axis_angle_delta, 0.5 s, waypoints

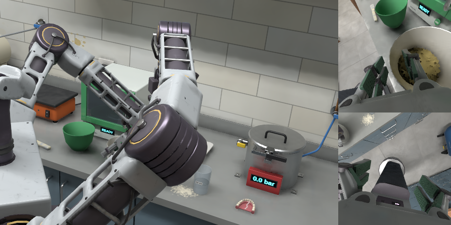R 426 64 402, 0 0 -100, 0 -100 0, 112. L 410 489 81, -34 58 -74, 87 50 0, 48. Camera 20 -925 929, 35 84 -42, 93 -35 8

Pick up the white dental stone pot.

right position: 0.0 0.0 0.0
left position: 0.0 0.0 0.0; rotation: 0.92 -0.39 0.07 0.1; gripper: 0.0
